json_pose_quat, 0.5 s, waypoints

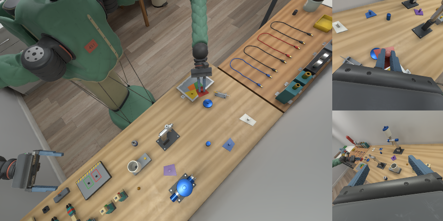R 389 -595 350, 87 36 -33, 28 -92 -27, 110. L 727 54 117, 36 -71 -61, -91 -41 -5, 14. Base. Camera 829 -409 911, -27 31 -91, 90 43 -12
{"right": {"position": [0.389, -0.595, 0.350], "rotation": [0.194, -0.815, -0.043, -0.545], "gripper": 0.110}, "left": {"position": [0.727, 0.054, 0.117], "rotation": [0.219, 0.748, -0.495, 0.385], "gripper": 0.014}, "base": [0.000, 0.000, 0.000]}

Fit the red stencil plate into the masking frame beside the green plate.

{"right": {"rotation": [0.193, -0.815, -0.043, -0.544]}, "left": {"position": [0.657, 0.191, 0.083], "rotation": [0.192, 0.772, -0.451, 0.405], "gripper": 0.000}}
